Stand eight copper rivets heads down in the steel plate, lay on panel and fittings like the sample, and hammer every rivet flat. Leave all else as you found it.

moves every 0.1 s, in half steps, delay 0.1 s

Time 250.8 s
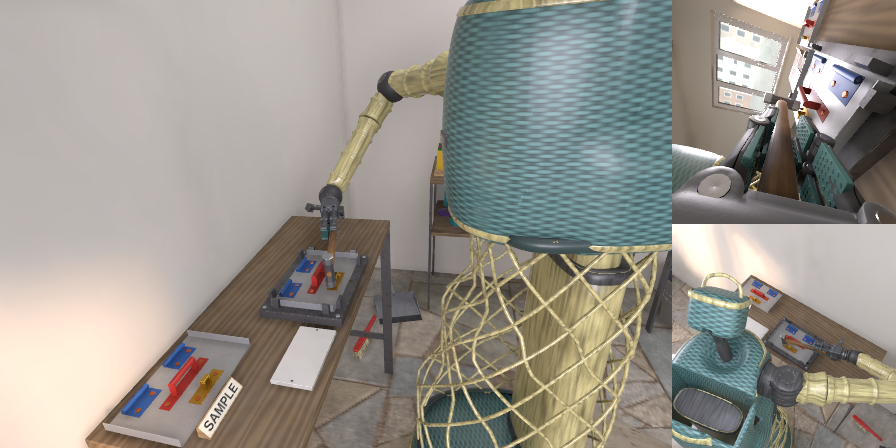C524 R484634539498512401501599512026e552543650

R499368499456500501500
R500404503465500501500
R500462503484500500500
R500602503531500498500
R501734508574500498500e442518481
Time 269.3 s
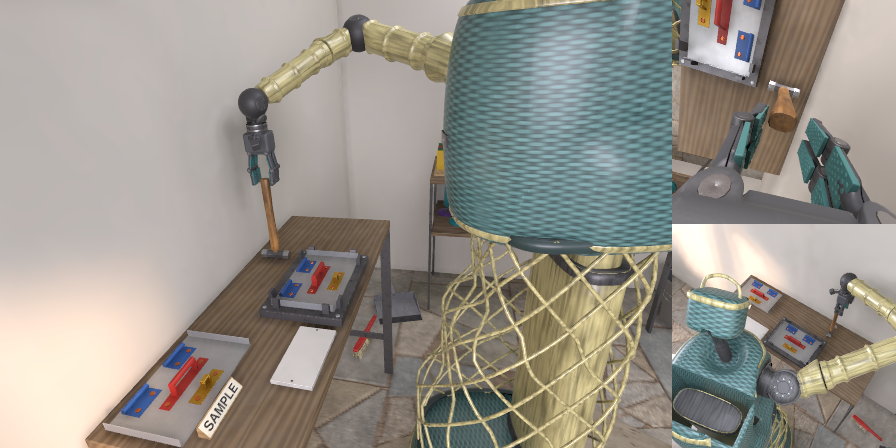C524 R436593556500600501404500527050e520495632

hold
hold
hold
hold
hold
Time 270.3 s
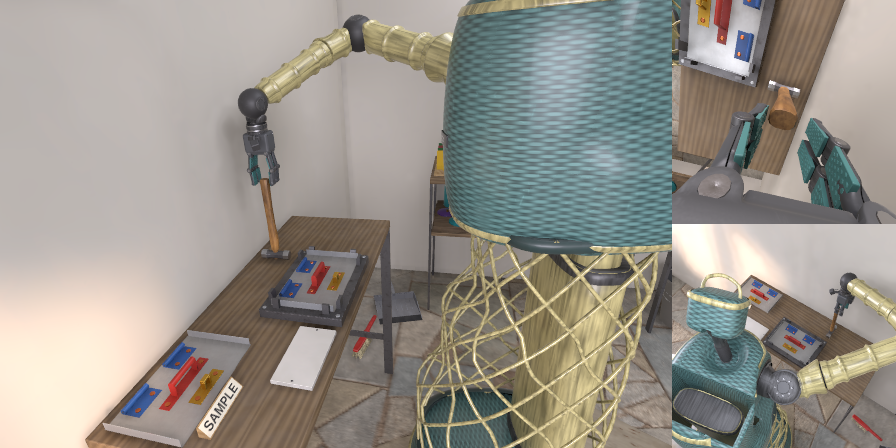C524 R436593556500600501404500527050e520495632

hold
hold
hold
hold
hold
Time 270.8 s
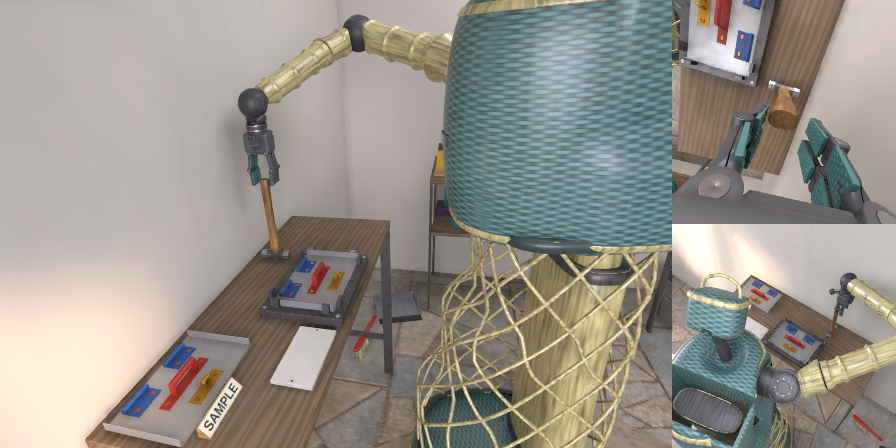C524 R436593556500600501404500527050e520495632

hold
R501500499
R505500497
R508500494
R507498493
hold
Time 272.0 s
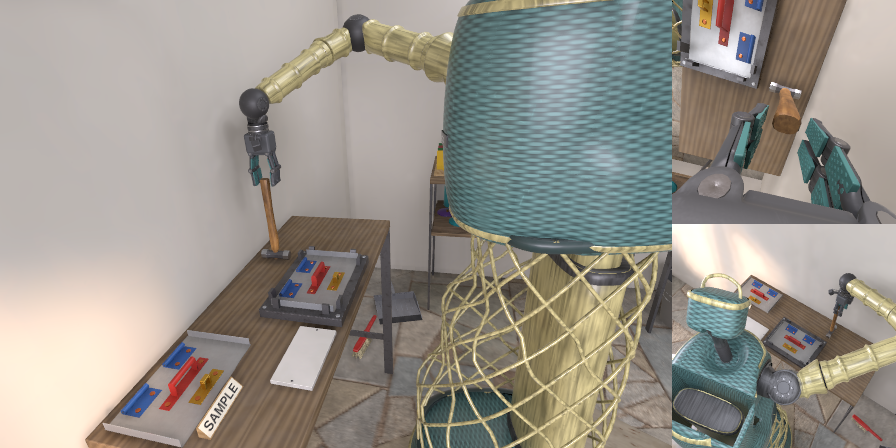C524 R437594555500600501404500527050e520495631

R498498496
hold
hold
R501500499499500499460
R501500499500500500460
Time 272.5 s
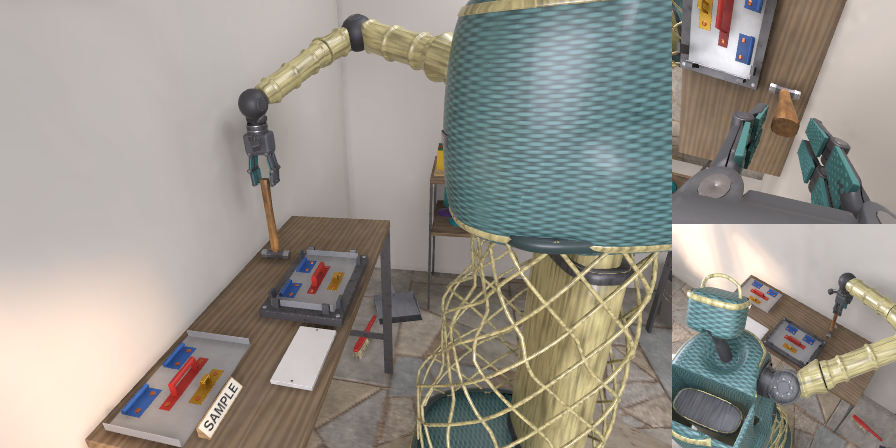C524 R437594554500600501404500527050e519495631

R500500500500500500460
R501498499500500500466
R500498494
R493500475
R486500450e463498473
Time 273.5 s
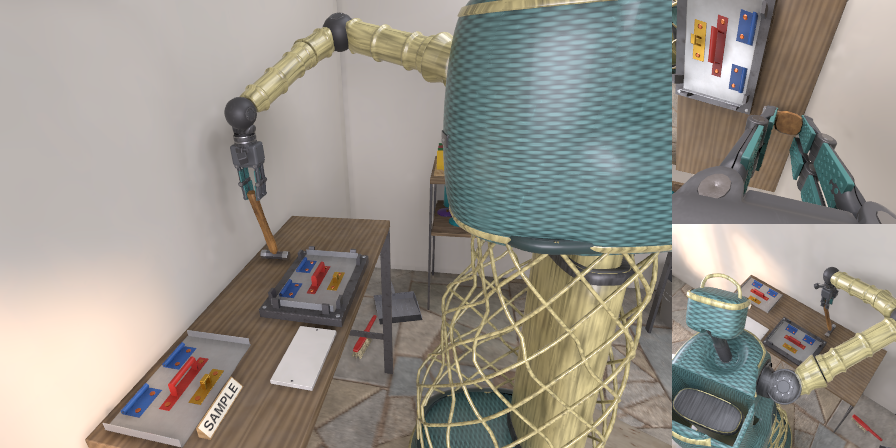C524 R431598531500600502404499528028e504494618

R473554404e430526428
R476564407e435536429
R478570411e439540427
R478578419e445548430
R480582426e451556435
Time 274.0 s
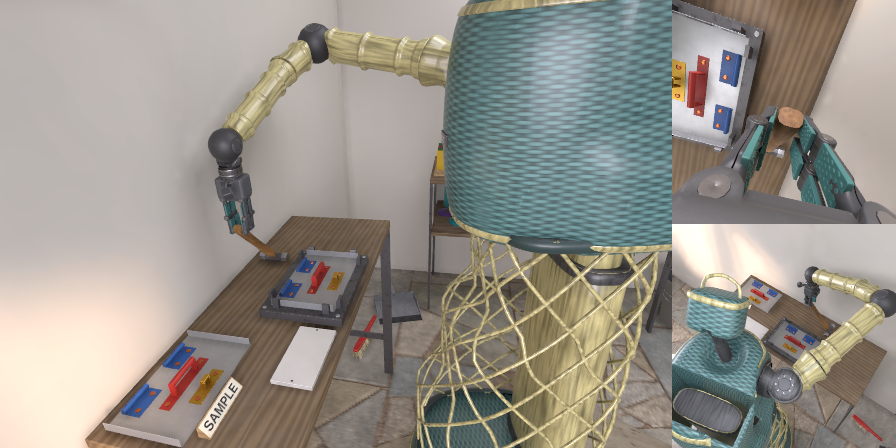C524 R424614507500600502404499527028e485500596

R483590434e456558437
R485594441e461566439
R487596451e470568449
R491592462e476562455
R494584473497500500500e484558467
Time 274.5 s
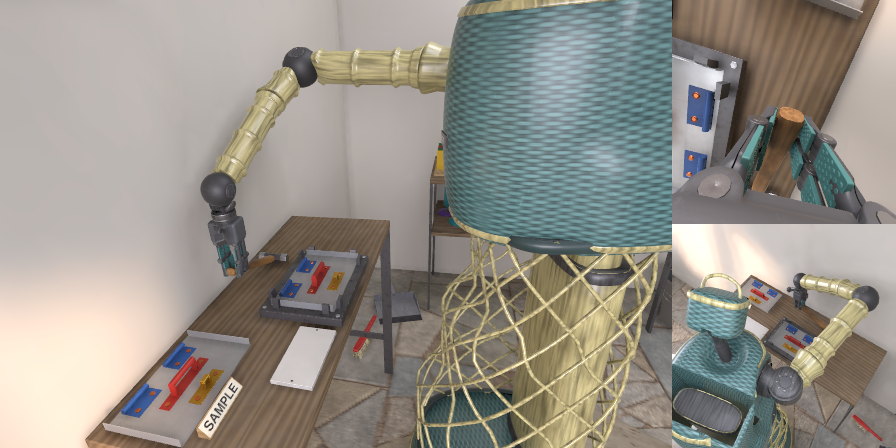C524 R419638491500600501404500527028e473516578

R497574482e487552472
R498564487
R498554493
R498540496e496532489
R500530497
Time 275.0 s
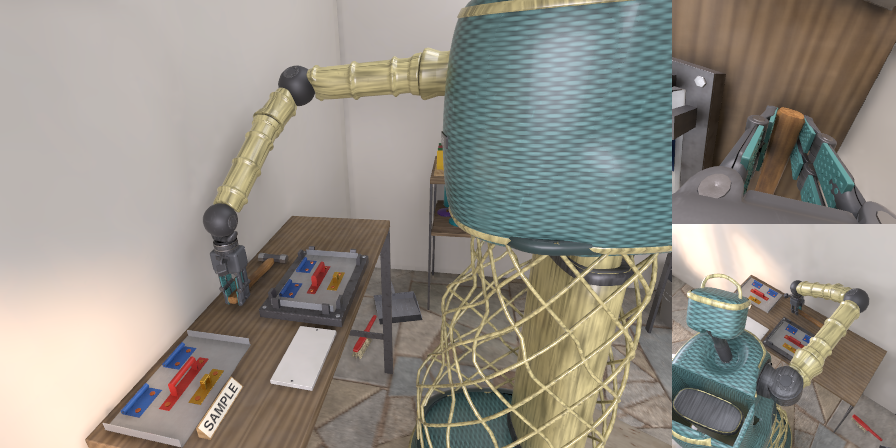C524 R418656486500600501404500527028e469528570

R500514500
hold
R500500500
hold
R500500500500500500532
hold
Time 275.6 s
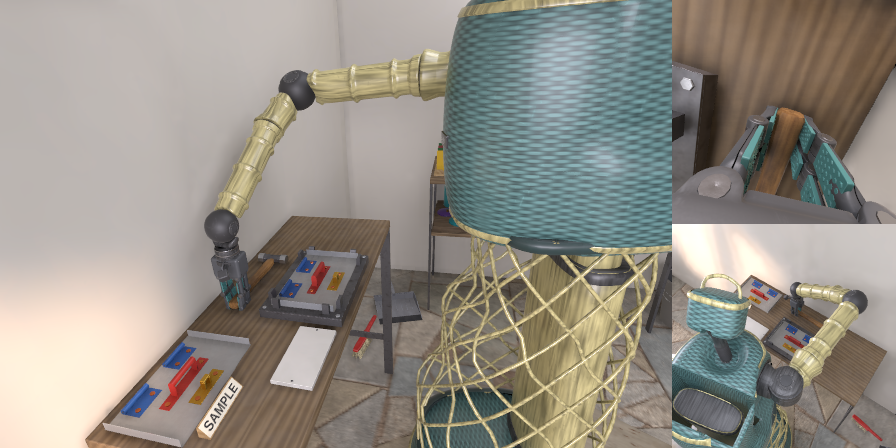C524 R418659486500600500404500527028e469531569

hold
hold
hold
hold
R500494500
R500470500
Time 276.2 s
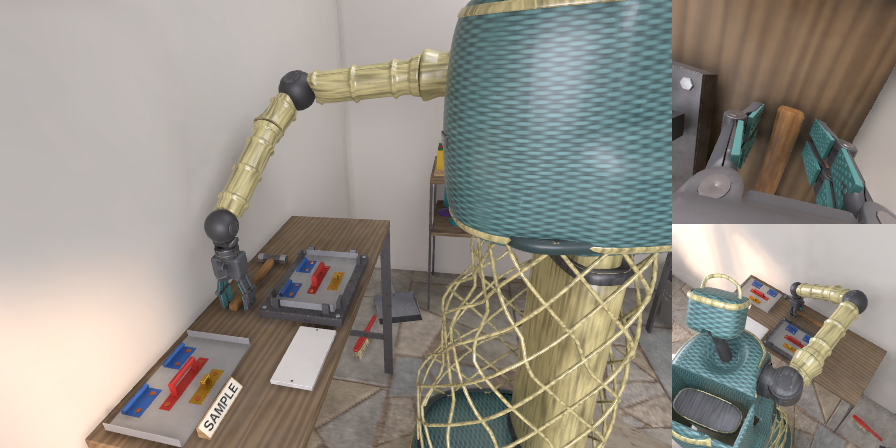C524 R418659486500600501404500527060e469531569

R501442499e504466514
R512418495
R525406493e510436525
R542412486e511438523
R558426482e511450521
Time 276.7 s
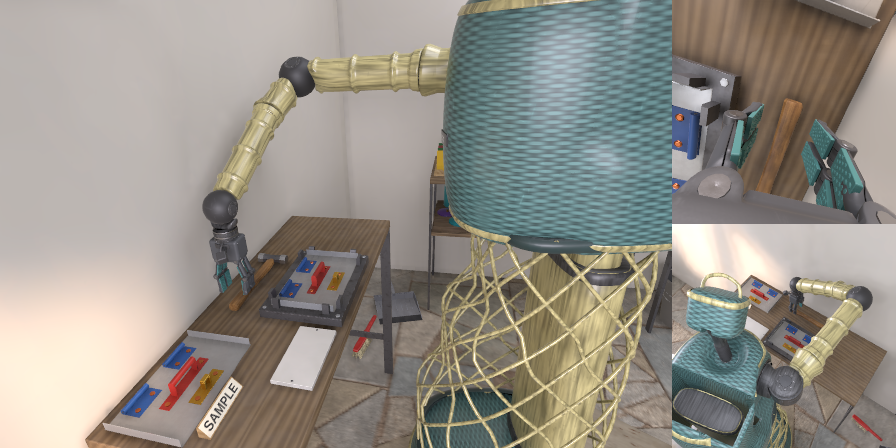C524 R420643485500600500404500527060e470520573

R563444481
R554454484
R544466486
R533474489
R519486493
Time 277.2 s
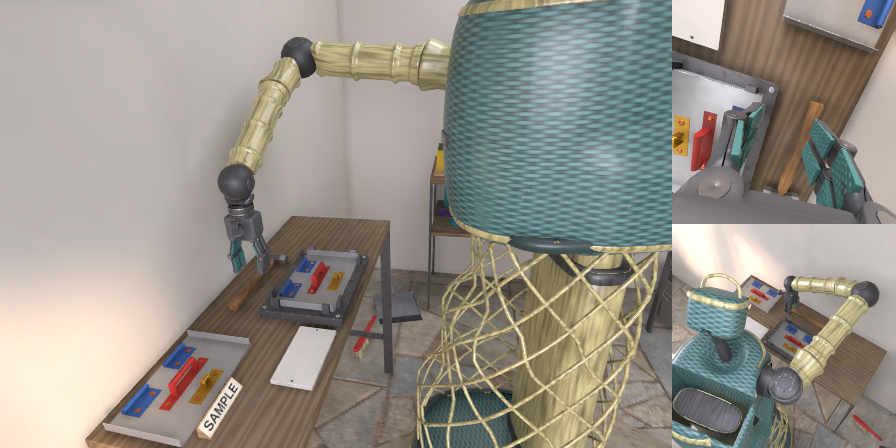C524 R435628481499600500404499527060e473508577

hold
hold
hold
hold
hold
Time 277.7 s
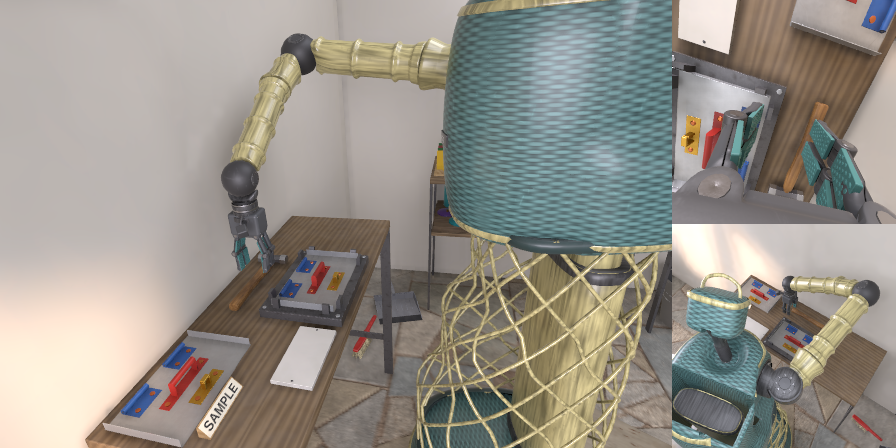C524 R437627480500600501404500527060e473507577

hold
hold
hold
hold
hold
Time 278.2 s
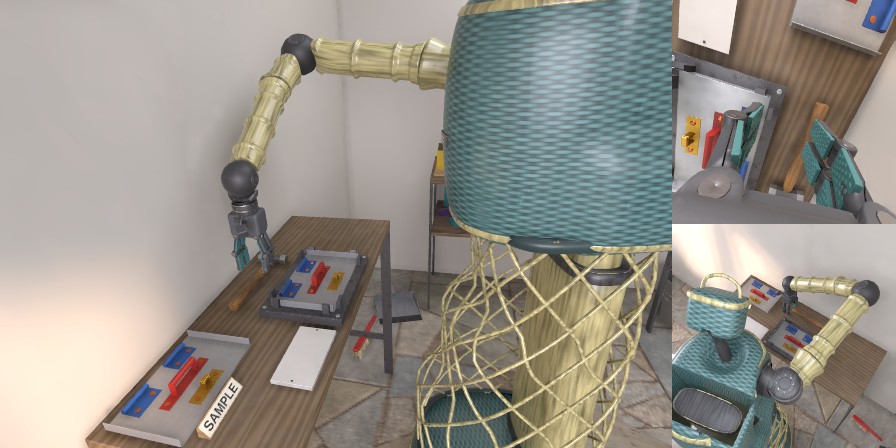C524 R437627480500600501404500527060e473507576

hold
hold
hold
hold
hold
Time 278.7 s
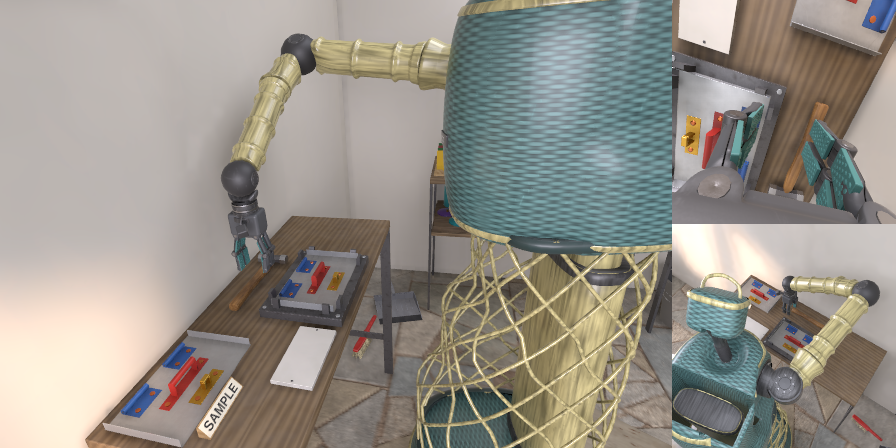C524 R437627480500600501404500527060e473507576

done
